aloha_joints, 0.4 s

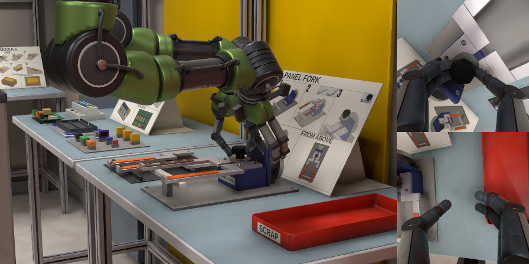R joints -4 -12 104 50 -67 78, 483 -99 151, 45 13 -88, -3 -99 -17, 40, tips 0 -29 145, 12 28 147, -12 28 147. L joints -11 20 66 -17 -106 -40, 567 138 101, 16 -18 -97, -63 74 -24, 35, tips 0 27 145, 12 -25 146, -12 -25 146. Torso joints 845. Base. Camera -311 -1164 439, 50 85 -18, 86 -51 -1
[-0.189, 0.349, 1.151, -0.292, -1.848, -0.706, 0.28, 0.000, 0.027, 0.145, 0.012, -0.025, 0.146, -0.012, -0.025, 0.146, -0.073, -0.217, 1.823, 0.880, -1.162, 1.362, 0.32, 0.000, -0.029, 0.145, 0.012, 0.028, 0.147, -0.012, 0.028, 0.147, 0.845, 0.000, 0.000, 0.000]

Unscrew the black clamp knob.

[-0.162, 0.363, 1.134, 0.151, -1.924, 0.350, 0.16, 0.000, -0.002, 0.133, 0.012, -0.004, 0.139, -0.012, -0.004, 0.139, -0.073, -0.216, 1.821, 0.881, -1.163, 1.362, 0.32, 0.000, -0.029, 0.145, 0.012, 0.028, 0.146, -0.012, 0.028, 0.146, 0.845, 0.000, 0.000, 0.000]
